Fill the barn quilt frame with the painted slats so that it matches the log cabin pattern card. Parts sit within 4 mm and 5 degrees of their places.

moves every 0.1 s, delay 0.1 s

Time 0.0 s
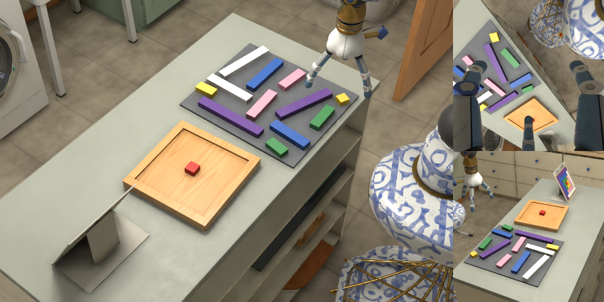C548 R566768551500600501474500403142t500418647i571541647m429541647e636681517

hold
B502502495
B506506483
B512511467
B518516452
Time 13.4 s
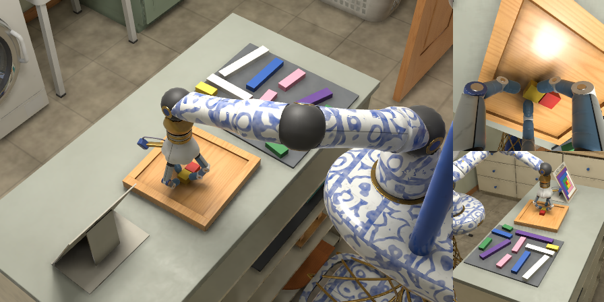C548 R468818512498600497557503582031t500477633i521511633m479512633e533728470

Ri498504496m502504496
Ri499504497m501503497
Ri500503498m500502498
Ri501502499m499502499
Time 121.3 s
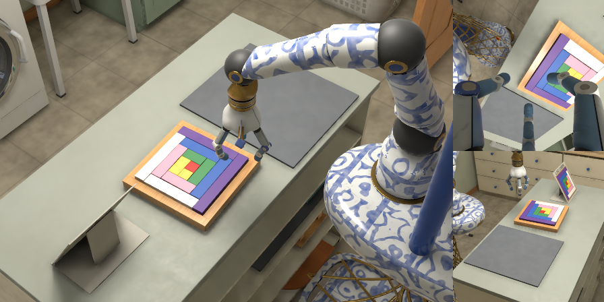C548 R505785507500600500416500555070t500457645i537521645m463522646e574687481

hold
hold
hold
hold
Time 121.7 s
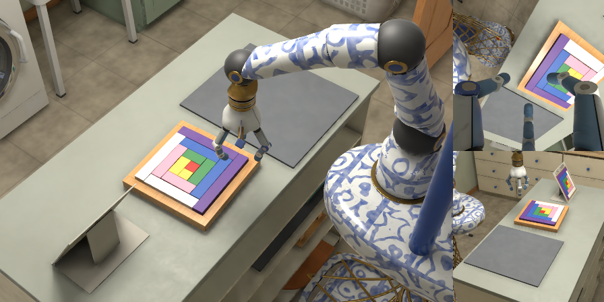C548 R505785507500600500416500555070t500457645i537521645m463522646e574688481

done
